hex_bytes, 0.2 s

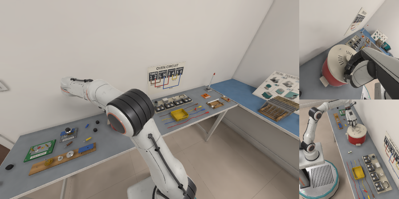R -279 506 519, 0 100 0, 84 0 55, 17, tips 21 48 176, 34 85 178, 8 86 178, -14 57 88, -30 56 79. Camera 682, 0 61 79, 100 0 0

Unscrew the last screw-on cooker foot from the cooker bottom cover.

7FD8027FC7FA7FC6FEFC68008008008008008008008008007F480D7E07F480B7EE
